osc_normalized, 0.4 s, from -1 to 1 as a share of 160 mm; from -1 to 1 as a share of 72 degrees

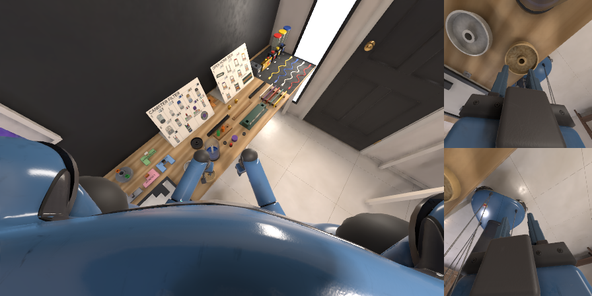R 385 -80 102, 0 0 -100, 54 -84 0, 40. L 360 137 87, 0 0 -100, -1 -100 0, 40. Base. Camera 93 9 947, 46 6 -89, 13 -99 0

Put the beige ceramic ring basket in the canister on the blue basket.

[0.000, 0.000, 0.000, 0.000, 0.000, 0.000, 0.16, 0.000, 0.000, 0.000, 0.000, 0.000, 0.000, 0.15, 0.000, 0.039, -0.032]
